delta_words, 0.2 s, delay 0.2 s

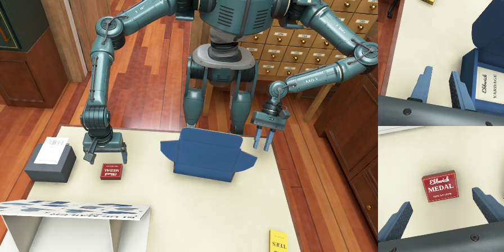R -217 725 484, 0 100 -1, -100 0 -7, 99. L 319 690 549, -17 77 -62, -99 -10 14, 30. Base. Camera 809, 6 74 67, 100 -8 0

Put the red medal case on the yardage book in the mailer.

R down 23 near 1 cw 1 L right 0
